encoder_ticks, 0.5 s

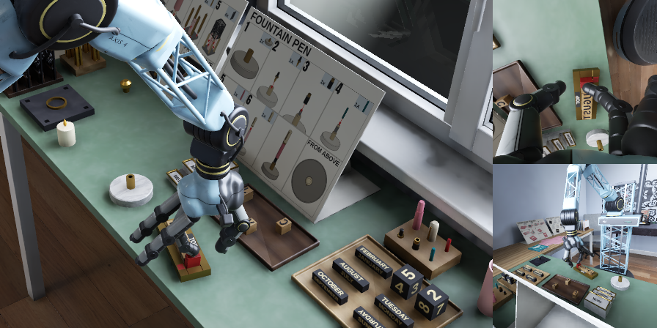R joints 24 48 25 103 -29 38 -140, 711 -64 62, -4 1 -100, -93 38 4, 30, tips 0 -29 176, 30 125 156, 0 25 177, -30 125 156. Torso joints 498. Camera 65 -954 1113, 50 61 -62, 79 -61 4
2322,2599,2327,3215,1714,2481,450,30,0,-29,176,30,125,156,0,25,177,-30,125,156,498

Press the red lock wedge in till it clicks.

2318,2606,2323,3215,1710,2473,454,34,0,-29,176,30,125,157,0,28,179,-30,125,157,497
